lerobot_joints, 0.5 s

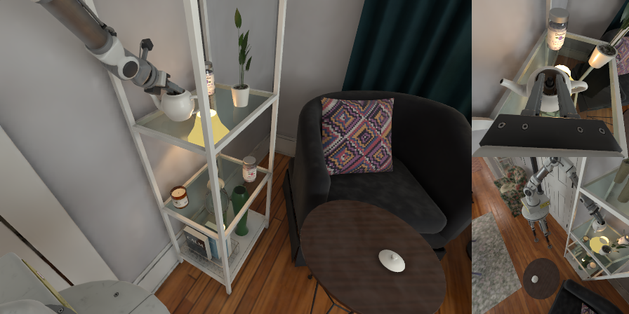R joints -46 42 -14 98 -132 15 -27, 629 351 1035, 79 21 -57, 26 -97 0, 23. Torso joints 343. Camera 113 -212 1304, 67 43 -61, 52 -85 -4
{"j1.pos": -45.8, "j2.pos": 41.8, "j3.pos": -13.9, "j4.pos": 97.6, "j5.pos": -132.1, "j6.pos": 14.8, "j7.pos": -27.1, "grip.pos": 29, "t1.pos": 342.6}

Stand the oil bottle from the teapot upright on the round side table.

{"j1.pos": -48.8, "j2.pos": 40.0, "j3.pos": -18.0, "j4.pos": 97.2, "j5.pos": -128.1, "j6.pos": 11.6, "j7.pos": -30.1, "grip.pos": 0, "t1.pos": 342.6}
